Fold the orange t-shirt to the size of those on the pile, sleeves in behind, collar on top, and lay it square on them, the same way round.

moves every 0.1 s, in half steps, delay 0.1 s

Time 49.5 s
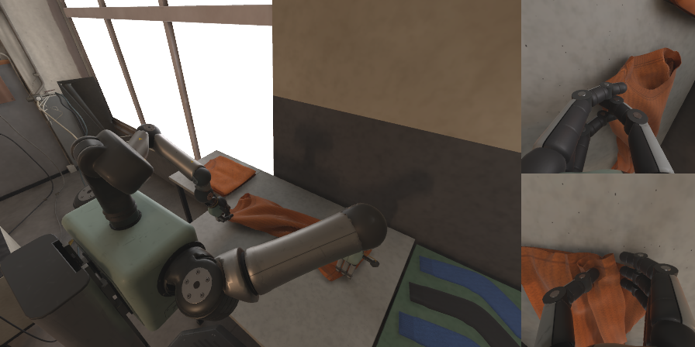C536 R580728392504600505436507423026t500480642i523524645m500524645r477524646e549604338 L450717459525591534558458570000t500493641i523515638m500481652r477513638e381614473

Rt500505500i500496500m500496500r500496500
Rt500504500i500496500m500496500r500496500
Rt500504500i500496500m500496500r500496500
Ri500496500
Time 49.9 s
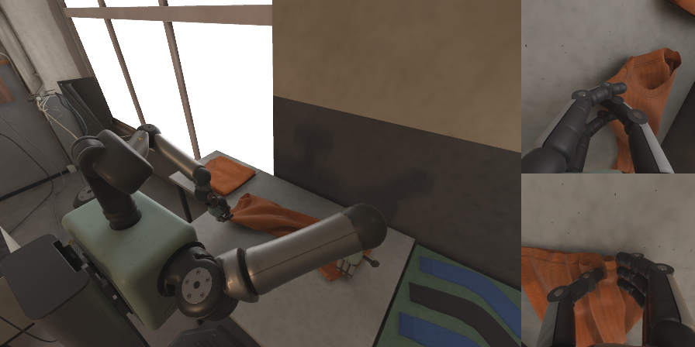C536 R580728392504600505436507423016t500485642i523519645m500519645r477519646e549604338 L450717459525591534558458570000t500493641i523515638m500481652r477513638e381614473

Rt500503500m500497500r500497500
Rt500503500i500497500m500497500r500497500
Rt500503500i500497500m500497500r500497500
Rt500504499i500497499m500496499r500496499
Rt500504499i500497499r500496499
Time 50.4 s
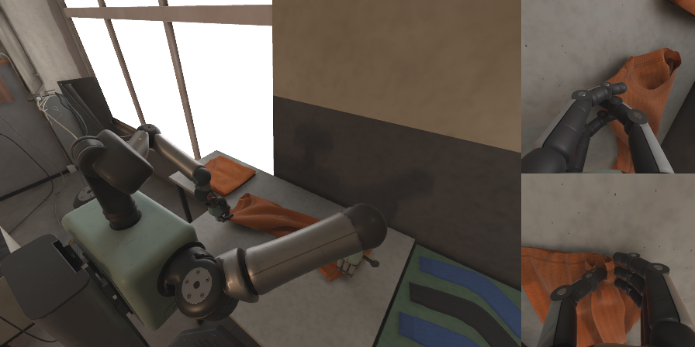C536 R580728392504600505436507423008t500489642i523515645m500515645r477515646e549604338 L450717459525591534558458570000t500492641i523515638m500481652r477513638e381614473

Rt500504499i500497500m500497500
Ri500497500m500497500r500497500
Rt500503499
Ri500498500m500497500r500497500
Rt500503500i500498500
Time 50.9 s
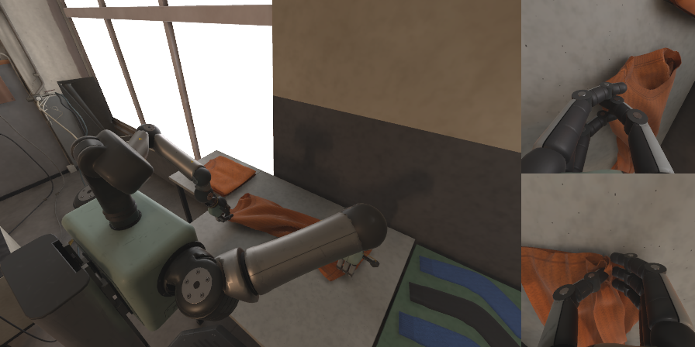C536 R580728392504600505436507423001t500493641i523511645m500512645r477511645e549604338 L450717459525591534558458570000t500493641i523515638m500481652r477513638e381614473

Ri500498500
Ri500498500m500497499r500498500
Rt500504499i500498500m500496499r500498500
Ri500498500
Rm500495499r500498500
Rt500504499i500498500
Rr500498500
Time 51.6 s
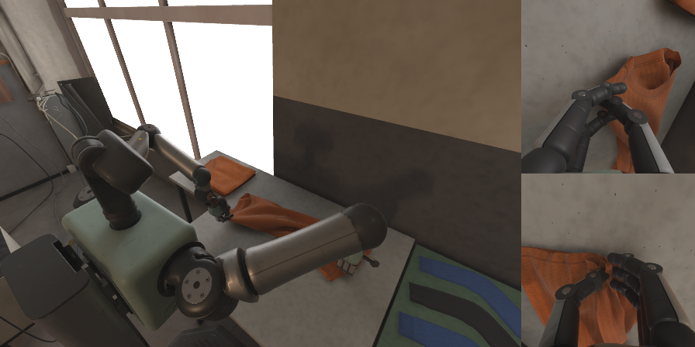C536 R580728392504600505436507423001t500493642i523508645m500512646r477508645e549604338 L450717459525591534558458570000t500493641i523515638m500481652r477513638e381614473

Rt500505498m500494498r500498499 L498498500
R500494498i500498500r500497499 L500496502
R502490496502500498500t500505498 L504492506
R504484496 L506486508
R506482494502500498500 L508482510
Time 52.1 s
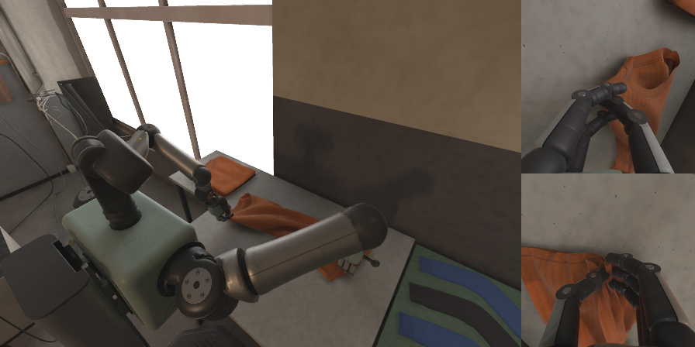C536 R581726392505600506436508423000t500494642i523506645m500512646r477507645e549603336 L451716460525591534558458570000t500493641i523515638m500481652r477513638e381613473

R508476494502500498500m500493498 L512480514
R510472494502500498500t500505498 L514478516
R512470494504500498500 L518472520
R512466492504500498500t500506498 L518470522
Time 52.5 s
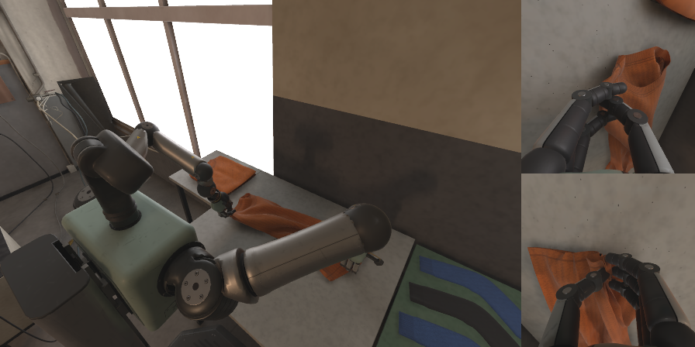C536 R583721391506600508437510423000t500494643i523506645m500512647r477507645e549600333 L454712464525591534558458570000t500492641i523515638m500481652r477513638e380610472

R514464492504500496500r500498500 L520468524
R514462496504500496500 L520466524
R514462496504500496500i500499499 L522466526
R514462496504500496500t500506497m500492497 L522466526
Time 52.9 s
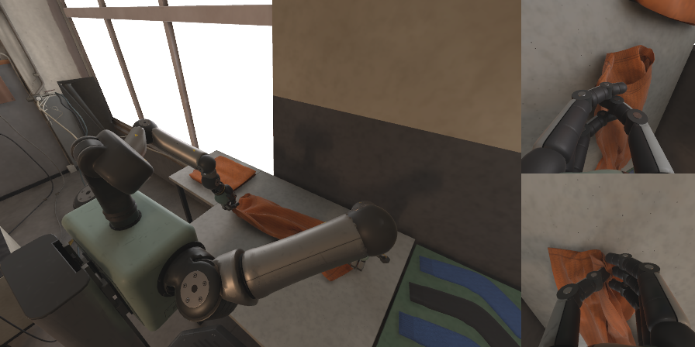C536 R587714390508599511437514424000t500494643i523506645m500512647r477506645e548596328 L459705469525591534558458570000t500493641i523515638m500481652r477513638e380607472

R512462498504500498500r500498499 L520466526
R510460502504500498500 L520464524
R510462502504500496500 L520464524e510480494
R508462502504500496500 L520464526
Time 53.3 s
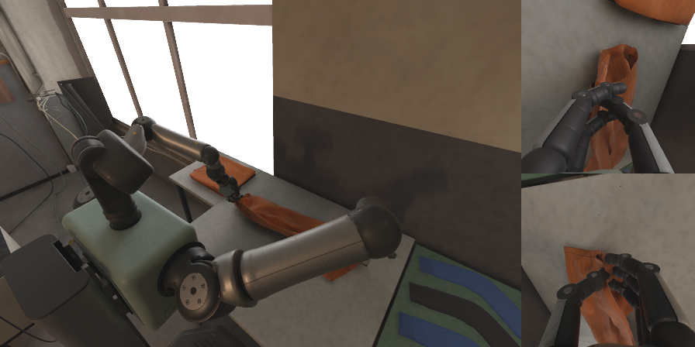C536 R590706390510598514437518424000t500495643i523505644m500512647r477506645e547592325 L464698475525591534558458570000t500493641i523515638m500481652r477513638e381603471

R508462502504500496500 L520466526
R510460504504500496500 L520466524
R510462506504500496500 L520466524
R510462508506500496500 L520464526
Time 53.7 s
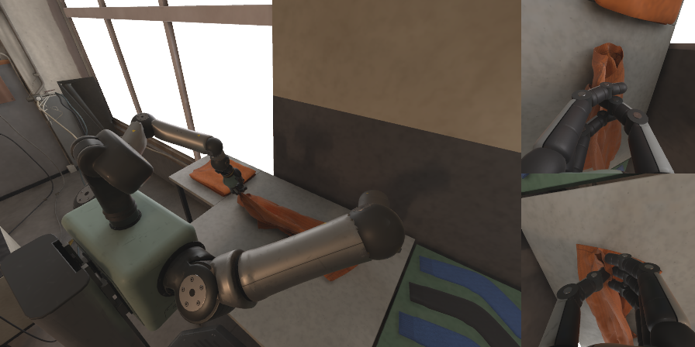C536 R593698391513598517438522425000t500495643i523505644m500512647r477506645e546589322 L469691481525591534558458570000t500492641i523515638m500481652r477513638e383600470

R510462508506500496500 L520464526
R510462508504500496500 L520466524502500500500
R510462508504500496500 L518466524
R510462510504500496500 L518464524
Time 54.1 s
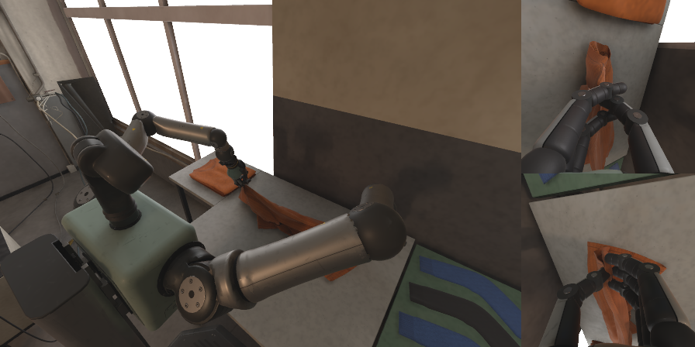C536 R596690394516596521439526426000t500495643i523505644m500512647r477506645e545586320 L474683487525591534558458569000t500493641i523515638m500481652r477513638e386597468

R510462510504500496500 L518464524
R510460512506500496500 L518464524
R510462512506500496500 L520464526
R512462512 L520464524
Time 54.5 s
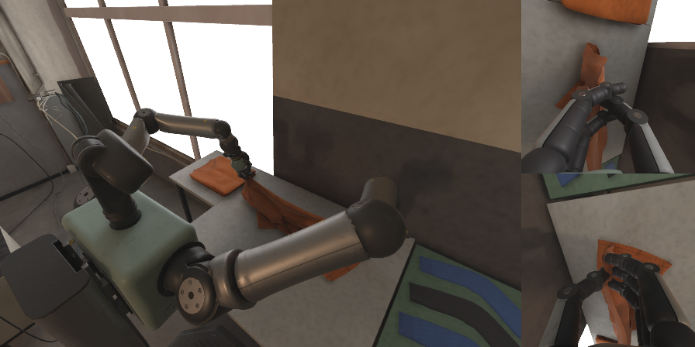C536 R599682396518595525439531427000t500495643i523505644m500512647r477506645e543583319 L479676492525591534558458569000t500493641i523515638m500481652r477513638e389595467

R512464512504500496500 L518466524
R510464514506500496500 L516466524e522484488
R508466512 L514470520
R506472510502500498500 L512474516
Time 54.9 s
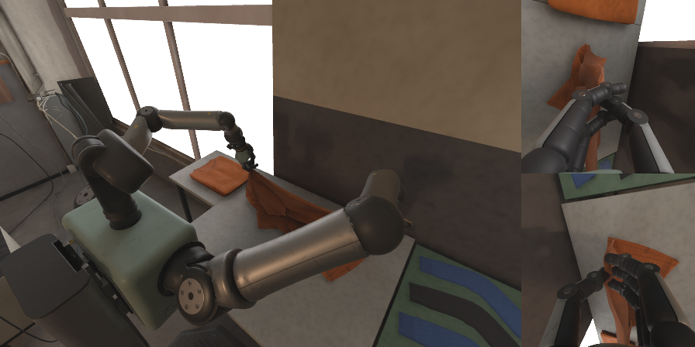C536 R602675399520594528440535428000t500495643i523505644m500512647r477506645e542581320 L483669498525591534558458569000t500493641i523515638m500481652r477513638e393591464

R504476510504500496500 L508478516
R504478508 L506480514
R502482506e502506508 L504484508
R502486504 L504488506
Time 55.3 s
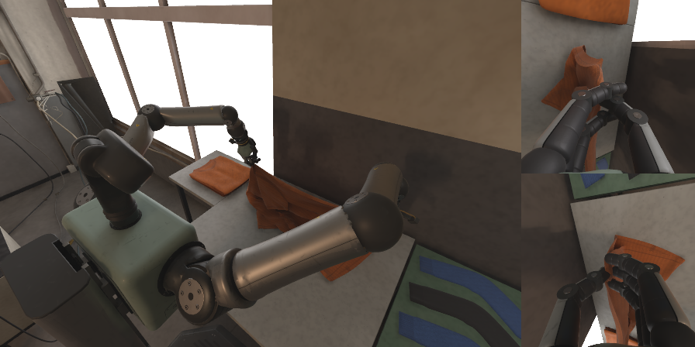C536 R603670401522593530441537428000t500495643i523505644m500512647r477506645e542581320 L486665501525591534558458569000t500493641i523515638m500481652r477513638e395590463

hold
L498496500
hold
hold
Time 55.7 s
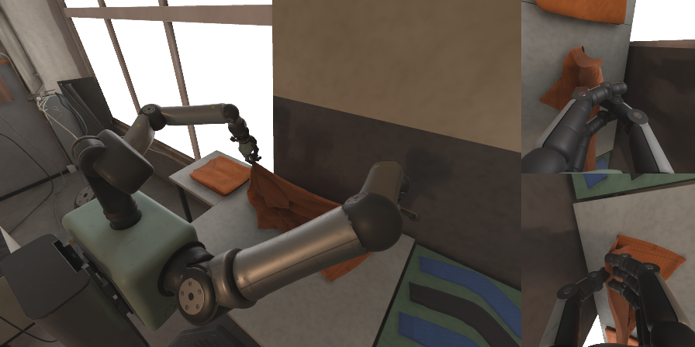C536 R604670402522593530441537428000t500495643i523505644m500512647r477506645e542581321 L486664502525591534558458569000t500493641i523515638m500481652r477513638e396590463

R496496500
hold
hold
R496496500
